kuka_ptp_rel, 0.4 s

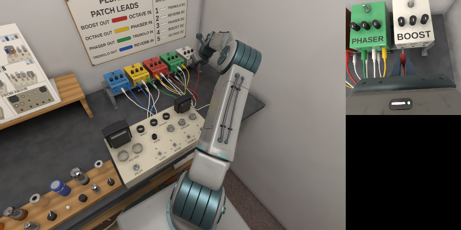R joints 55 55 27 63 1 42 -47, 674 -424 105, 54 4 -84, 6 -100 -1, 13. Torso joints 518. Base. Head -30 50. Camera -9 111 665, 56 -32 -76, -50 -87 0

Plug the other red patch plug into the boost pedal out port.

PTP_REL {A1 -1.44, A2 1.30, A3 -0.50, A4 -2.91, A5 -0.30, A6 1.21, A7 0.77}
GRIP(0.3)
